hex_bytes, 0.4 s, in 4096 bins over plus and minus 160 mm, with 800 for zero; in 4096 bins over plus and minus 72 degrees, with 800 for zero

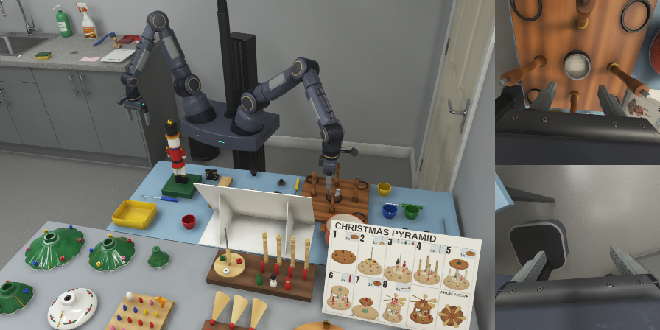R -623 1010 1884, 0 100 0, -87 0 50, 110. L 270 1040 1338, 0 100 0, -26 0 -97, 71. Base. Camera 1902, -4 58 82, 100 6 0

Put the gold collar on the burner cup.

80080080080080080000038F8598498007FA5034C7800800800
